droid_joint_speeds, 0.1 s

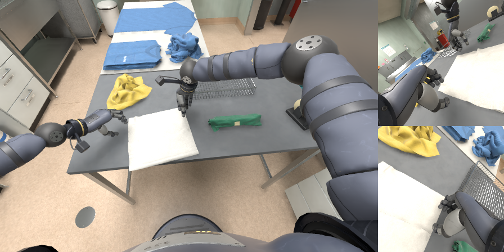R joints 94 13 -120 73 90 -51 59, 593 -24 902, -36 4 -93, 93 12 -35, 42, tips 15 19 124, 21 75 125, 4 75 125, -13 76 121, -28 77 109. L joints 40 69 -65 106 89 -15 -19, 526 236 909, 24 -30 -92, -73 57 -38, 42, tips 15 -18 124, 21 -75 125, 4 -75 125, -13 -76 122, -27 -78 109. Torso joints 739. Base. Head -6 54. Camera 123 -7 1441, 58 -6 -81, -10 -99 0

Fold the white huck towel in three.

[0.04, 0.03, -0.07, 0.12, -0.27, 0.16, 0.20, 0.57, 0.000, 0.000, 0.000, 0.000, 0.000, 0.000, 0.000, 0.000, 0.000, 0.000, 0.000, 0.000, 0.000, 0.000, 0.000, -0.22, -0.20, 0.40, 0.13, -1.79, -0.52, 1.92, 0.56, 0.000, 0.000, 0.000, 0.000, 0.000, 0.000, 0.000, 0.000, 0.000, 0.000, 0.000, 0.000, 0.000, 0.000, 0.000, 0.000, 0.000, 0.000, 0.00, 0.00, 0.00]
